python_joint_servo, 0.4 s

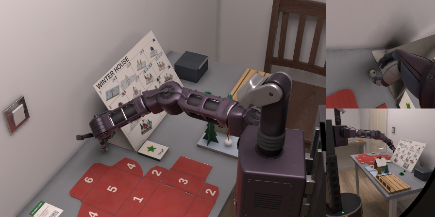R joints 87 31 -118 53 65 -73 109, 623 -346 41, 1 -5 -100, 27 -96 5, 32, tips 12 17 104, 20 62 105, 5 62 105, -8 34 55, -17 33 50. Torso joints 638. Base. Camera 109 866 1242, 18 -76 -63, -98 -19 -5
arm.servo_j([1.511, 0.538, -2.058, 0.924, 1.127, -1.280, 1.905])
arm.gripper.move(0.032)
arm.move_thumb(0.012, 0.017, 0.104)
arm.move_index(0.020, 0.062, 0.105)
arm.move_middle(0.005, 0.062, 0.105)
arm.move_ring(-0.008, 0.034, 0.055)
arm.move_little(-0.017, 0.033, 0.050)
torso.move(0.638)
base.move(0.000, 0.000, 0.000)

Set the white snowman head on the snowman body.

arm.servo_j([1.510, 0.539, -2.057, 0.919, 1.124, -1.277, 1.902])
